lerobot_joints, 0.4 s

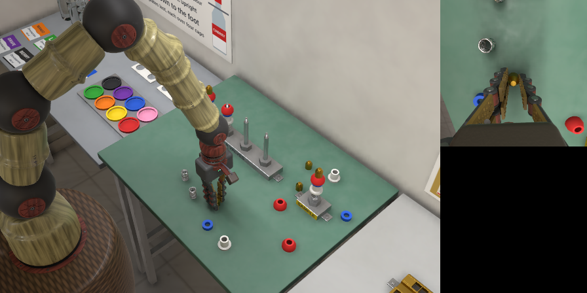R joints 11 14 40 105 0 21 -99, 475 -88 24, 1 0 -100, 100 -4 1, 19. Torso joints 274. Base. Camera -88 -809 1203, 43 53 -73, 76 -65 -3
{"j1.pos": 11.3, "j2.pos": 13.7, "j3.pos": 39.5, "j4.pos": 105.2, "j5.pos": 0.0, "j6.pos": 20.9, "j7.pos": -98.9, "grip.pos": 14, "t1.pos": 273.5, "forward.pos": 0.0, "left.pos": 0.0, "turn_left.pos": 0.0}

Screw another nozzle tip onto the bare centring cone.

{"j1.pos": 9.6, "j2.pos": 12.0, "j3.pos": 37.6, "j4.pos": 105.3, "j5.pos": 0.0, "j6.pos": 24.5, "j7.pos": -102.1, "grip.pos": 0, "t1.pos": 273.5, "forward.pos": 0.0, "left.pos": 0.0, "turn_left.pos": 0.0}
